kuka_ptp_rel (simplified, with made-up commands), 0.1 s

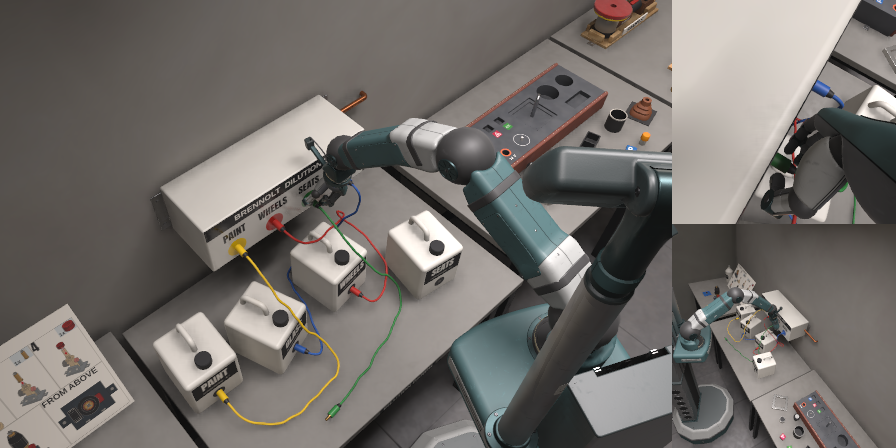R joints -27 53 78 36 102, 635 323 271, 1 66 -75, 32 -71 -62, 18, tips 17 24 107, 17 69 108, 6 43 74. Torso joints 805. Base. Camera -317 564 1469, 58 -18 -79, -30 -95 0

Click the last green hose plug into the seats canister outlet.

PTP_REL {A1 0.28, A2 -0.67, A3 0.54, A4 0.12, A5 -0.28}
GRIP(17.4)
